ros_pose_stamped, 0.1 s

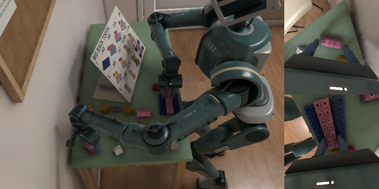R 268 24 746, 0 0 -100, 99 14 0, 36. L 578 324 746, 0 1 -100, 83 -55 -1, 81. Base. Camera 268 843 1694, 10 -65 -76, -99 -12 -3
right_pose: {position: {x: 0.2680, y: 0.0242, z: 0.7459}, orientation: {x: -0.657, y: -0.754, z: -0.001, w: 0.002}}
right_gripper: {position: 0.0364}
left_pose: {position: {x: 0.5777, y: 0.3243, z: 0.7464}, orientation: {x: -0.881, y: -0.473, z: 0.000, w: 0.004}}
left_gripper: {position: 0.0811}
base: {forward: 0.0000, left: 0.0000, turn_left: 0.000}

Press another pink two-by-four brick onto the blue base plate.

right_pose: {position: {x: 0.2678, y: 0.0243, z: 0.7462}, orientation: {x: -0.657, y: -0.754, z: 0.002, w: 0.002}}
right_gripper: {position: 0.0514}
left_pose: {position: {x: 0.5777, y: 0.3243, z: 0.7384}, orientation: {x: -0.881, y: -0.474, z: 0.000, w: 0.003}}
left_gripper: {position: 0.0514}
base: {forward: -0.0001, left: -0.0001, turn_left: 0.000}
